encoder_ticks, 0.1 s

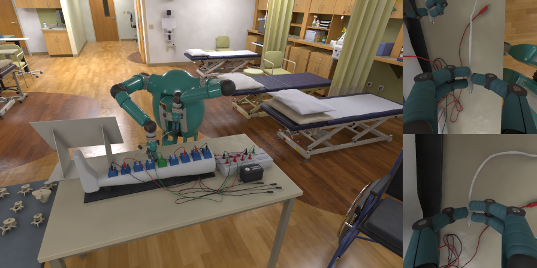R joints 104 30 -106 83 -78 59 26, 483 -24 59, 2 0 -100, -73 -68 -2, 2, tips 0 -11 128, 12 8 129, -12 9 130. L joints 108 56 -90 133 -89 65 -60, 321 62 180, 6 -15 -99, -93 -35 -1, 2, tips 0 11 128, 12 -8 129, -12 -9 129. Torso joints 476. Base. Camera 1587 462 912, -86 -15 -49, -18 98 2
3236,2390,837,2988,1163,2720,2347,2,0,-11,128,12,8,129,-12,9,130,3271,2688,1023,3558,1033,2785,1360,2,0,11,128,12,-8,129,-12,-9,129,476,0,0,2048

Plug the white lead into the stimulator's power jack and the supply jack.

3298,2449,857,3075,1158,2754,2261,0,0,5,117,12,-4,122,-12,-5,122,3303,2828,1050,3569,1125,2795,1256,0,0,-5,117,12,5,121,-12,4,121,475,0,0,2048
